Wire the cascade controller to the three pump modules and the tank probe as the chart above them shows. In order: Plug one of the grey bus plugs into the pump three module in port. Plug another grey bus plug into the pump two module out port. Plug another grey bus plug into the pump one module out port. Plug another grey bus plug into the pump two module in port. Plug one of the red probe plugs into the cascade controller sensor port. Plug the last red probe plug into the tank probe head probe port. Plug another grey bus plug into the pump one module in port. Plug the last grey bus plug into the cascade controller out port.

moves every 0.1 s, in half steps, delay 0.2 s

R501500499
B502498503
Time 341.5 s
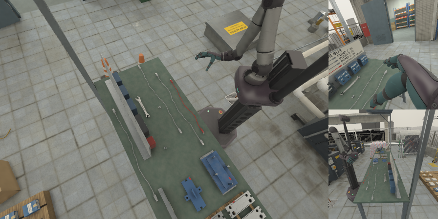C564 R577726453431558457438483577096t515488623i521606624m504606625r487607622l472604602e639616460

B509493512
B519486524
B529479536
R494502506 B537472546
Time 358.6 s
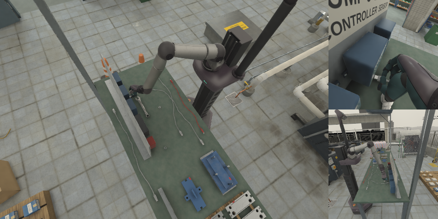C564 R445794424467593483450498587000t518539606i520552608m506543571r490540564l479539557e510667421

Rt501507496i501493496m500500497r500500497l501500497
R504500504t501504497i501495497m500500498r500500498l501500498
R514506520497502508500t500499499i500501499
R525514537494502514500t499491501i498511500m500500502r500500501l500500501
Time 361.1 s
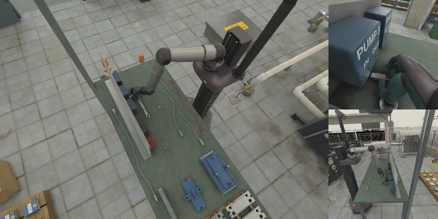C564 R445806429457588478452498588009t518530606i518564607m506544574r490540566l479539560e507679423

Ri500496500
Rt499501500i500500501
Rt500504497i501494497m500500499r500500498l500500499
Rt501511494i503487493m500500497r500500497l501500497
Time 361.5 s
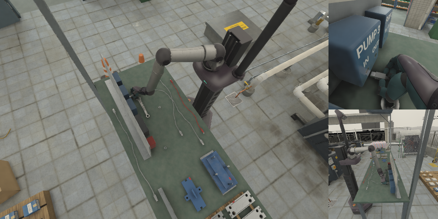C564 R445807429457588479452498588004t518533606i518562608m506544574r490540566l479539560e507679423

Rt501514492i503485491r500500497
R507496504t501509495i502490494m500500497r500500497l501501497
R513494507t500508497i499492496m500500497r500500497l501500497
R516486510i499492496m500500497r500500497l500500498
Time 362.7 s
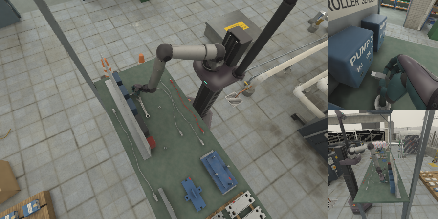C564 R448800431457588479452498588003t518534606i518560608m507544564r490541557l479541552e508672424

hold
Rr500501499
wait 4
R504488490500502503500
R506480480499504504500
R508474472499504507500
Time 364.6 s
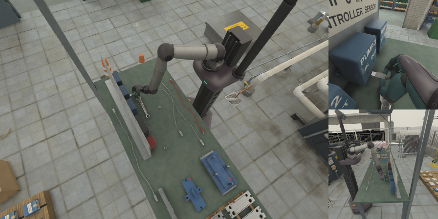C564 R449795426453585478454497589004t518534606i518560608m507545563r490542556l478541551e510669421

R492498494
R490498496
R489498494
R487500493
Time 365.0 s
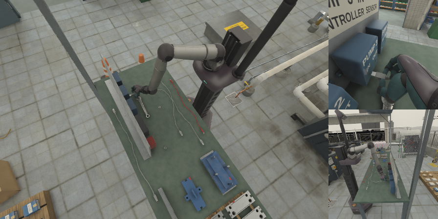C564 R448795425453585478454497589004t518534606i518560608m507545563r490542556l478541551e510669421

R487500493
R486498492
R486496492t501509495i502491496r500501500
R487496493t501511494i502489495
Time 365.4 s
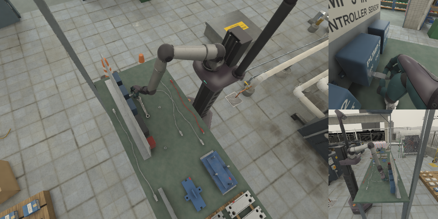C564 R446796424453585478454497589004t518534606i518560608m507545563r490542556l478541551e510670420

R493498496t502513493i503487493
Rt502514493i503485492
Rt502516491i502484490
Rt503517490i502482489
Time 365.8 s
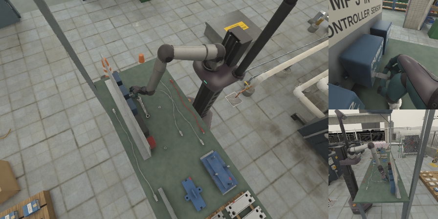C564 R444795424453585478454497589003t518534605i521560608m507545563r490543556l478541551e510670420

Rt502514492i503486491r500500499l500501500
Ri503485491
Rt502513493i503487492
Rt502508496i502491495m500500499
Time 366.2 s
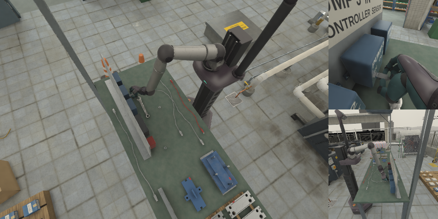C564 R444795423453585478454497589003t517534606i518560608m507545563r490543556l478542551e510670420

hold
Rt502510495i501489494
Rt501505498i501495498
Rt501500500i501500500m500500501
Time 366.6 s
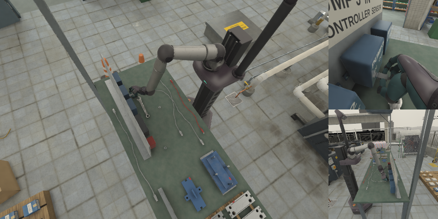C564 R444795423453585478454497589003t518534606i519560608m507545562r490543556l478542551e510670420

Rt500498500i500502500
Rt500497501i500503500
Rt500498500
hold
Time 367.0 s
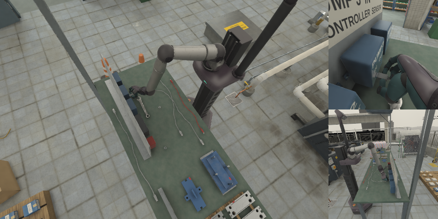C564 R444795423453585478454497589006t518532606i519562608m507545563r490543556l478542551e510670420

R503498503499502499500i499501500m500499504r500499502l500500502
R504498501500504497500m500500506r500498506l501498505
R513500510500508497500m500500506r500499504l501497506
R527502518501510499500m500500506r500499506l500499503
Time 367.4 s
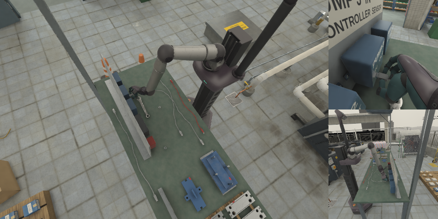C564 R444795423453586479455498589008t518531606i518564608m507544568r490541559l478541554e510670420

R530502521501510499500m500499505r500499505l500500502
R523502517501510499500m500499504r500499505l500500502
R513500510501508499500r500500502
R507500504501506499500r500500501
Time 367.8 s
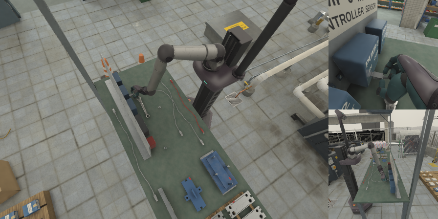C564 R448796426453586481459497591007t518531606i518564608m506543573r490540565l478540557e510670420

Rl501500501
Rt500501501i500498500l501499501
Rt500505501i500494500
R499498501
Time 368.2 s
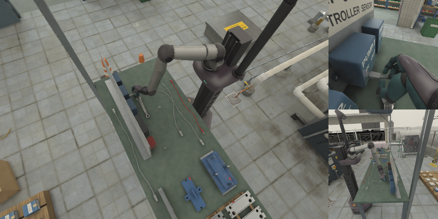C564 R448796426453587483461497592007t518531606i518563608m506543574r490540566l479539559e510670420

Ri500494500
Ri501494500
Rt500499498i501497498
Rt500505497i501493496m500500498r500501498l500501498
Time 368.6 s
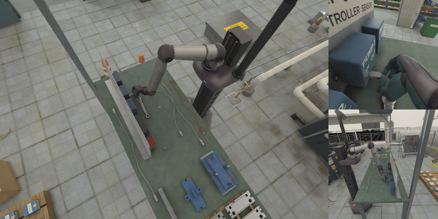C564 R448796426453587483462497592001t518534607i519557609m507543574r490540566l479539559e510670420

Rt501510495i502490494m500500497r500500497l500500497
Rt501510495m500500497l501500497
Rt501510495m500500497r500500497l501501498
R500500500i501491495m500500497r500500497l501501498
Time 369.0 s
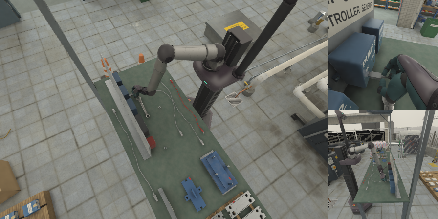C564 R448796426453587483461497592000t518534607i520555608m507543571r490540563l479539556e510670420

R497498497m500500497l500500498
R492496494t501511494m500500497r500500497l500500498
R487496490
R483494486i499490494m500500497r500501497l500501498
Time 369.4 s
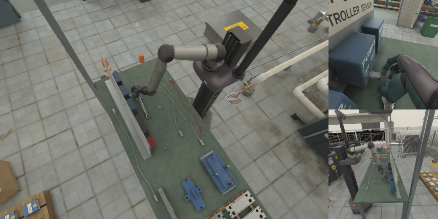C564 R448796426453587483462497592000t518534607i521555608m507543567r491540560l479540554e510670420

R479494482
R477494480
R477494483m500501498r499501499l500501499
R479494487
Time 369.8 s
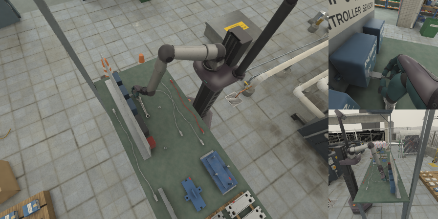C564 R447796425453587483462497592000t516535607i519555607m507543565r491541558l479541552e510670419

hold
Rm500501499r500501499
R484494493
R492494497
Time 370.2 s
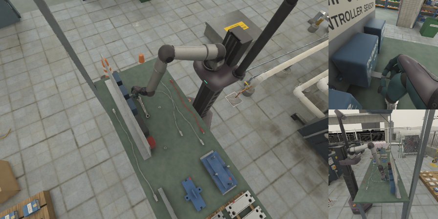C564 R447796425453587483462497593000t516535607i519555607m507545563r490542557l478542551e510671419

R497496503
R503496506
R506496506
R506496506
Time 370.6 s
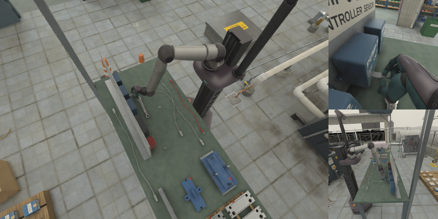C564 R447796425453587483462497592001t517534607i519555607m507545562r490542556l478542551e510670419

hold
hold
hold
Ri502491495
Rt501507496i501496497m500499503r500500502l500500501
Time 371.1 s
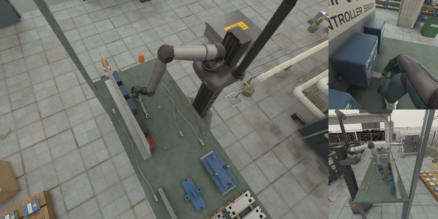C564 R447796425453587483461497592001t517534607i519554608m507545562r490542556l478542551e510670419

Rt500500498i499504499m500499506r500498506l500499503
Rt500496499i498509500m500498508l500498505
Rt500495499i498510500m500500506r500499506
Rm500501504r500500504
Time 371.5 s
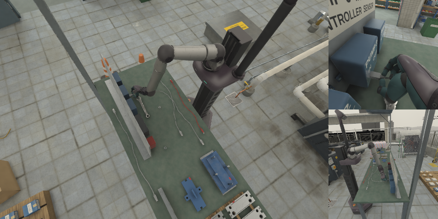C564 R447795426453587483462497592003t518533606i519558607m507544568r490540561l478540554e510670419

Ri500502500m500500504r500500502l500500502
Rr500500502
R503496503l500500502
R508484506
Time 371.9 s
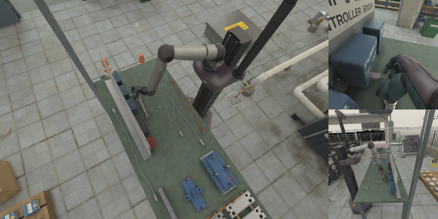C564 R447795426453587483462497592010t518529606i518565607m507543574r490540565l478540558e510670420

R517468508500496500500l501500501
R533454513500486500500
R554450508500474500500
R576460483501468499500l500499501
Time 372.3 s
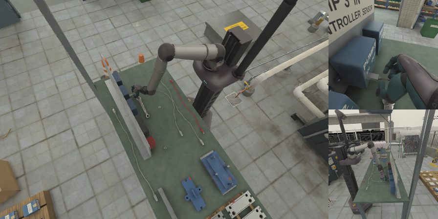C564 R449792426453587482460497591010t518529606i518565607m507543574r490540566l479540559e511666420

R596476452501464499500
R607490426501464499500
R612496417500462500500
R612498414500462500500
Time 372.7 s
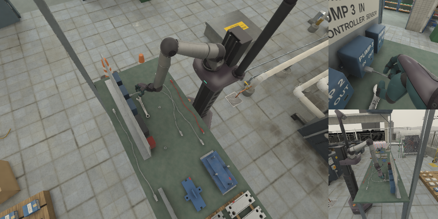C564 R462787421458587475444496583010t518529606i518565607m507543574r490540566l479539560e514658419

R613500412499462499500
R613500412500464497500
R613502412500464497500
R613504412501464499500
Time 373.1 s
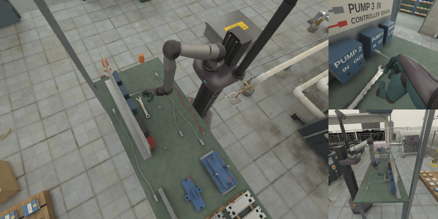C564 R482787405465587467427497568010t518529606i518565607m507543574r490540566l478539560e517657413

R615508414501462499500t500499500i500502500
R613510415501460499500
R613512415501458499500
R612514414500458500500
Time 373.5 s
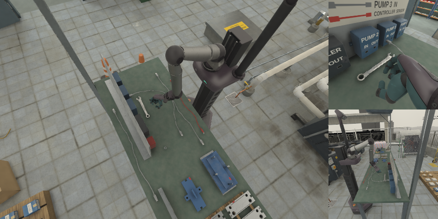C564 R497788393472588462416497554011t518528606i518566608m507543574r490540566l478539560e521659403

R612516414500458500500
R612520414500456500500
R610520415501456499500
R610522415501456499500
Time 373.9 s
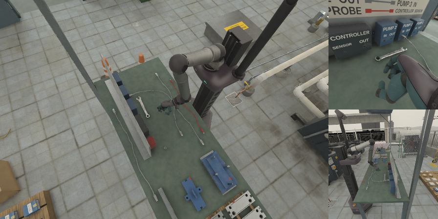C564 R517791377483588457405497531012t518528606i518566608m507543574r490540566l478539560e526664393

R609522417501456499500
R607522418500458500500
R599520424500460500500
R582518438500468500500
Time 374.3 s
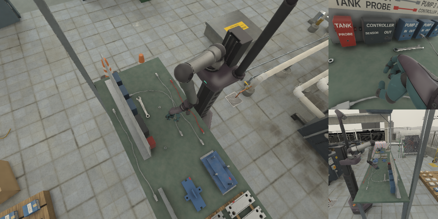C564 R531794365492589455401497511012t518528606i518566608m507543574r490540566l478539560e534669383

R561512453500476500500
R537506475
R520502489
hold
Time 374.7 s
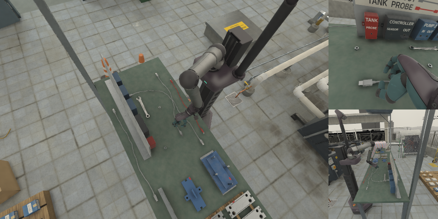C564 R543797356499589455400497496012t518528606i518566608m507543574r490540566l478539560e539672378

hold
hold
R500500500
R501510487
R503520472500502500500
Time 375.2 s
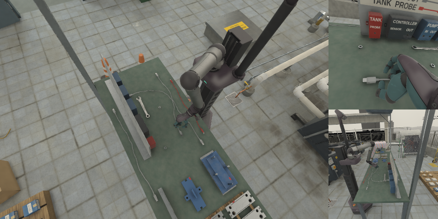C564 R544797355499589454400497495012t518528606i518566608m507543574r490540566l478539560e540673377

R504532465501504499500
R504540465
R503542475500504500500
R501538484
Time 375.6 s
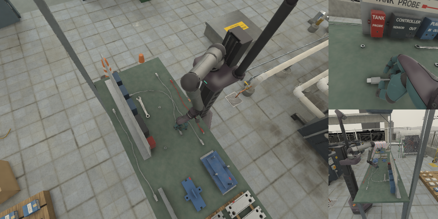C564 R544801350499589455400497497012t518528606i518566608m507543574r490540566l478539560e541676375

R501528496
R500516500500500500500
hold
Ri499500500
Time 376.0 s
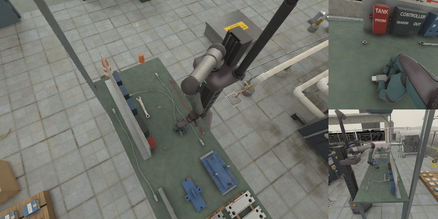C564 R544807348498589455400497498012t518528606i518566608m507543574r490540566l478539560e542681374

hold
Rt499504500i500495500
hold
Ri501495500
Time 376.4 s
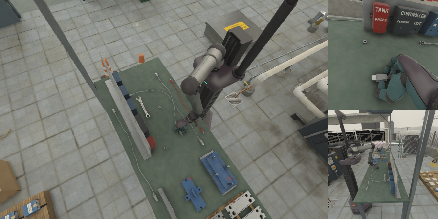C564 R544807348499589455400497497011t518529606i517565608m507543574r490540566l478539560e542681374

Rt500502501i501495500
Rt500502501i500501500
Rt500500499i500498499
Rt500507496i501491495m500500498r500500498l500501498
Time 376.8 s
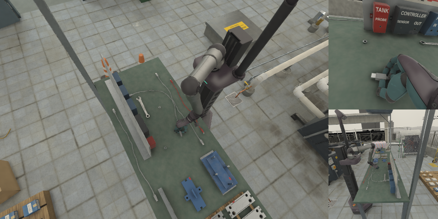C564 R544807348499589455400497497005t518532606i518562608m507543574r490540566l478539560e542681374

Rt501514493i503484491m500500497r500500497l501500497
R501496501t501515493m500500497r500500497l501501497
R501490501t501513494i503487493m500500497r500500497l501501497
R501482501t500509496i500490496m500500497r500500497
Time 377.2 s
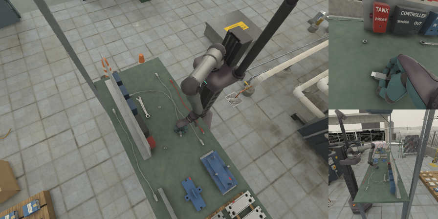C564 R544807348499589455400497498003t519533606i520559607m507543571r490540563l479540557e542681374

R501468501t500507497i498492496m500500497r500500497l500500498
R500458503m500500497r500500497l500500498
R501464504m500500497l500500498
R500476503m500500497r500501497l500501498
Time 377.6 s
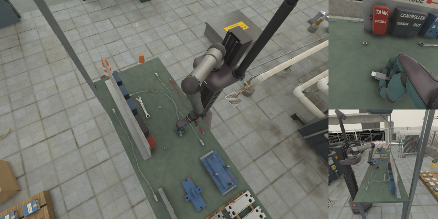C564 R544803348498589455400497498003t518533606i519559608m507543568r490540560l479540554e542678375

hold
Rm500501498l500501498
Rt501508496m500501498r499501499
hold
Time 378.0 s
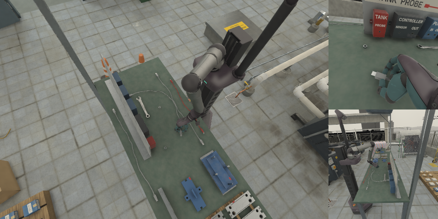C564 R544800348499589455400497498003t518533606i519559608m507544564r490541557l478541551e542675375

hold
Rm500501499r500501499
hold
R496494507500502500500
R483482517500506500500
R463468534500512500500
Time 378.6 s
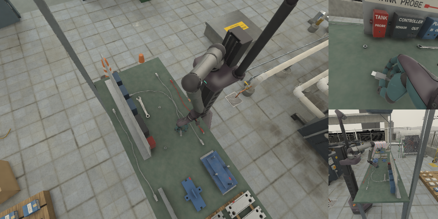C564 R544800348498589455400497498004t518533606i519559608m507545562r490542556l478541551e542675375

R439456555500520500500
R421452571500526500500
R405458583500536500500
R398468591500544500500
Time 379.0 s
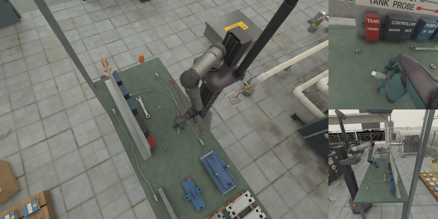C564 R534794356494589455400497508004t518533606i519559608m507545562r490542556l478541551e538669380

R395482593500548500500
R394492595501550501500
R391498595501550501500
R391502595501550501500
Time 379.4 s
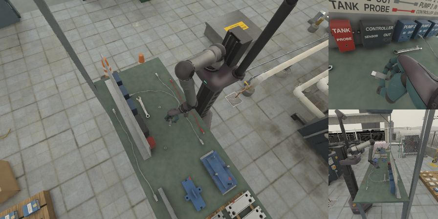C564 R518791370483589459406497533004t518533606i519559608m507545562r490542556l478541551e531664389

R391502595500550500500
R391502595500550500500
R391502595500548500500
R391502595501548501500
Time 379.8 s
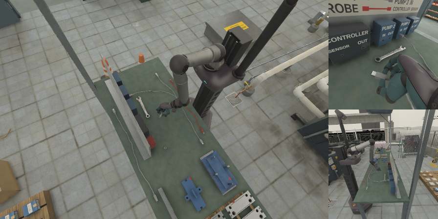C564 R502792383474589464416497554004t518533606i519559608m507545562r490542556l478541551e524662397

R391502595501548501500
R390502593501550501500
R390502591500550500500
R391504578500546500500
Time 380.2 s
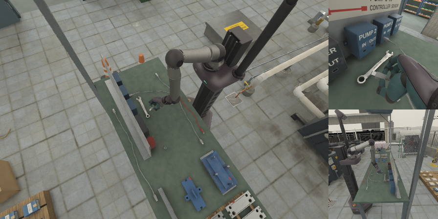C564 R485792398465590473433496574004t518533606i519559608m507545562r490542556l478541551e519662405

R395510554500536500500
R404514525500526500500
R421516503
R442512493
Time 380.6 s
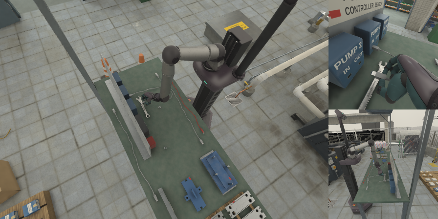C564 R466794408460590481451496587004t518533606i519559608m507545562r490542556l478541551e515664411

R466508492
hold
hold
R500498500
